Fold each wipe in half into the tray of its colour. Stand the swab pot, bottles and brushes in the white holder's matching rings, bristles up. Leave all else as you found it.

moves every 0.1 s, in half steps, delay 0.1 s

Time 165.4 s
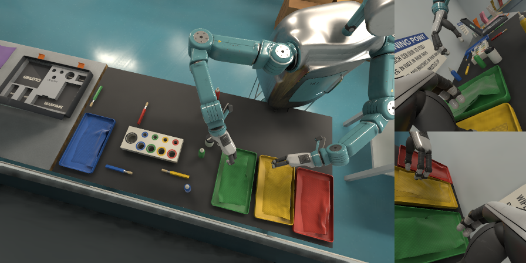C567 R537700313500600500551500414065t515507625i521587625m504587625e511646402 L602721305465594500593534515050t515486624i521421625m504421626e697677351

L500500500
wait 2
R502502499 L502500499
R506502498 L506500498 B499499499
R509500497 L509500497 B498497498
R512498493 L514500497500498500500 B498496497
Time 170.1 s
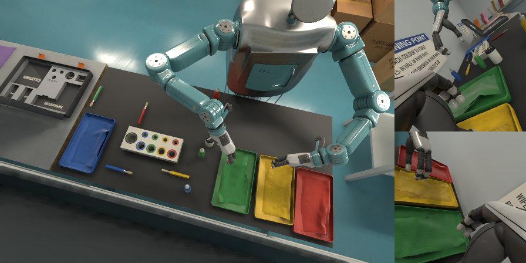C567 R537700313500600500551500414065t515507625i521587625m504587625e471657383 L603721305464593500592535515050t515486624i521421625m504421626e690678358

R531500493500496500500 L530500502500498500500 B500492493
R535500491 L537500501502496499500 B500491492
R540500492498496501500 L541500502502496499500 B500489490
R544500492498494501500 L545500501500496500500e532490518 B500488489
R548500491500494500500 L549500501500494500500 B500487488
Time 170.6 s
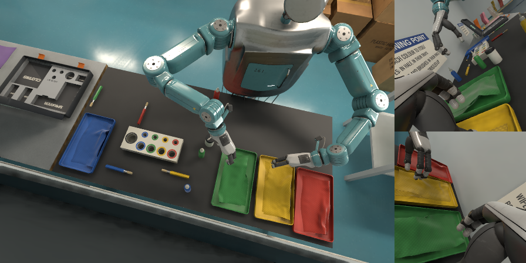C567 R537700313500600500551500414065t515507625i521587625m504587625e469658380 L602721305465594500592535515050t515486624i521421625m504421626e688678359

R551500488500496500500 L554500502500494500500 B499486487
R555500488500494500500 L556502503500494500500 B499486487
R557500488499494498500e531496463 L558500502500494500500 B500485487
R561500486500494500500 L560500501500494500500 B500484486
R561500486500494500500 L562500501500494500500 B500484485
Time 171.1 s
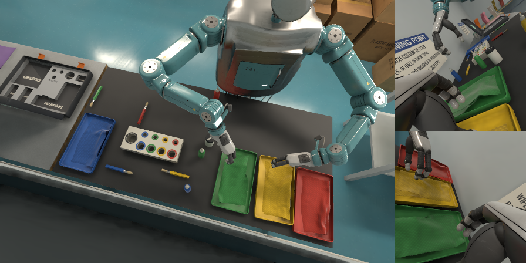C567 R537700313500600500551500414065t515507625i521587625m504587625e466658376 L602721305465593500592535516050t515486624i521421625m504421626e686677362

R562500488500494500500 L562500501500494500500 B500484485
R562498488500494500500 L563500503500494500500 B500484485
R562500488500494500500 L563500503502494499500 B499484485
R560500489499494498500 L562500501502494499500e530488525 B499484486
R560500489497494499500 L560500501500494500500e530484523 B500484486
